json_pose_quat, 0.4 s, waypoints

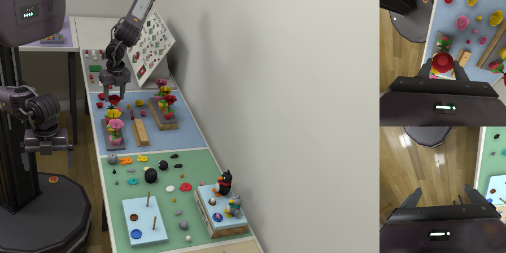R 389 -224 174, 0 0 -100, 71 71 0, 110. L 282 210 162, 0 0 -100, 48 88 0, 53. Base. Camera 1048 -773 975, -32 74 -59, 85 49 16
{"right": {"position": [0.389, -0.224, 0.174], "rotation": [0.001, -0.383, -0.924, 0.000], "gripper": 0.110}, "left": {"position": [0.282, 0.210, 0.162], "rotation": [0.001, -0.249, -0.968, 0.001], "gripper": 0.053}, "base": [0.000, 0.000, 0.000]}

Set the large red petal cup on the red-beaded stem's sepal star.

{"left": {"position": [0.281, 0.210, 0.154], "rotation": [0.000, -0.248, -0.969, 0.001], "gripper": 0.052}}
